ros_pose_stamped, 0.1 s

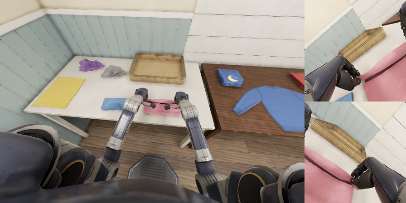R 540 -99 79, 35 5 -93, 93 6 36, 2, tips 15 37 125, 21 52 126, 4 54 127, -13 47 121, -28 49 109. L 539 117 79, 35 -5 -93, -93 5 -36, 1, tips 15 -31 125, 22 -47 125, 4 -48 126, -12 -47 122, -28 -49 109. Base. Head 8 55. Camera 104 10 662, 57 8 -82, 14 -99 0
right_pose: {position: {x: 0.5397, y: -0.0994, z: 0.0792}, orientation: {x: 0.669, y: 0.721, z: 0.142, w: 0.112}}
right_gripper: {position: 0.0016}
right_thumb: {thumb_x: 0.0145, thumb_y: 0.0365, thumb_z: 0.1254}
right_index: {index_x: 0.0210, index_y: 0.0524, index_z: 0.1261}
right_middle: {middle_x: 0.0037, middle_y: 0.0539, middle_z: 0.1265}
right_ring: {ring_x: -0.0128, ring_y: 0.0473, ring_z: 0.1212}
right_little: {little_x: -0.0280, little_y: 0.0488, little_z: 0.1090}
left_pose: {position: {x: 0.5388, y: 0.1170, z: 0.0792}, orientation: {x: -0.674, y: 0.716, z: -0.144, w: 0.112}}
left_gripper: {position: 0.0013}
left_thumb: {thumb_x: 0.0152, thumb_y: -0.0312, thumb_z: 0.1247}
left_index: {index_x: 0.0222, index_y: -0.0470, index_z: 0.1246}
left_middle: {middle_x: 0.0043, middle_y: -0.0480, middle_z: 0.1260}
left_ring: {ring_x: -0.0124, ring_y: -0.0471, ring_z: 0.1219}
left_little: {little_x: -0.0279, little_y: -0.0494, little_z: 0.1090}
base: {forward: 0.0000, left: 0.0000, turn_left: 0.000}
head: {pan: 0.139, tilt: 0.958}

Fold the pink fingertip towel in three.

right_pose: {position: {x: 0.5237, y: -0.0987, z: 0.0712}, orientation: {x: 0.664, y: 0.715, z: 0.169, w: 0.139}}
right_gripper: {position: 0.0000}
right_thumb: {thumb_x: 0.0165, thumb_y: 0.0553, thumb_z: 0.1187}
right_index: {index_x: 0.0200, index_y: 0.0421, index_z: 0.1224}
right_middle: {middle_x: 0.0040, middle_y: 0.0474, middle_z: 0.1231}
right_ring: {ring_x: -0.0127, ring_y: 0.0471, ring_z: 0.1211}
right_little: {little_x: -0.0278, little_y: 0.0487, little_z: 0.1090}
left_pose: {position: {x: 0.5230, y: 0.1177, z: 0.0718}, orientation: {x: -0.669, y: 0.711, z: -0.168, w: 0.139}}
left_gripper: {position: 0.0000}
left_thumb: {thumb_x: 0.0165, thumb_y: -0.0475, thumb_z: 0.1199}
left_index: {index_x: 0.0204, index_y: -0.0397, index_z: 0.1216}
left_middle: {middle_x: 0.0046, middle_y: -0.0433, middle_z: 0.1231}
left_ring: {ring_x: -0.0125, ring_y: -0.0470, ring_z: 0.1219}
left_little: {little_x: -0.0279, little_y: -0.0494, little_z: 0.1089}
base: {forward: -0.0001, left: 0.0002, turn_left: 0.000}
head: {pan: 0.139, tilt: 0.957}
